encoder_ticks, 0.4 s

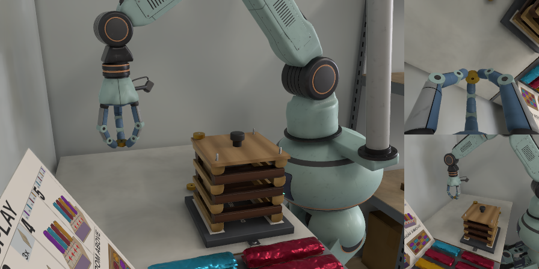R joints -8 23 91 -2 57 -83, 503 71 177, 0 -1 -100, -3 100 -1, 22, tips 0 -16 146, 15 13 147, -19 10 147. Torso joints 248. Base. Camera 537 885 444, -26 -92 -31, -96 27 0
1955,2312,3087,2027,2693,1106,22,0,-16,146,15,13,147,-19,10,147,248,0,0,2048

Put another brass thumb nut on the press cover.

1866,2189,3243,2011,2668,838,7,0,-9,142,2,6,141,-8,6,143,248,0,0,2048
